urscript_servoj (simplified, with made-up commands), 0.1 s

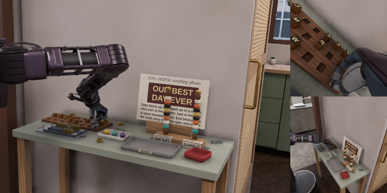R joints 95 32 -124 104 -138 50 -90, 536 -77 25, -1 0 -100, 99 15 0, 7, tips 13 25 104, 13 54 105, 5 36 62, -8 34 56, -18 33 50. Torso joints 641. Base. Camera -541 -975 462, 83 51 -21, 53 -85 5
servoj([1.6662, 0.5545, -2.1696, 1.8165, -2.4059, 0.8645, -1.5637])
rq_move(232)
set_thumb([0.013, 0.025, 0.104])
set_index([0.013, 0.054, 0.105])
set_middle([0.005, 0.036, 0.062])
set_ring([-0.008, 0.034, 0.056])
set_little([-0.018, 0.033, 0.050])
set_torso([0.641])
set_base([0.000, 0.000, 0.0000])

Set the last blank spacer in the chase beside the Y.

rq_move(255)
set_thumb([0.014, 0.036, 0.101])
set_index([0.015, 0.043, 0.102])
set_middle([0.005, 0.036, 0.060])
set_ring([-0.008, 0.034, 0.053])
set_little([-0.018, 0.033, 0.048])
set_base([0.000, 0.000, 0.0003])
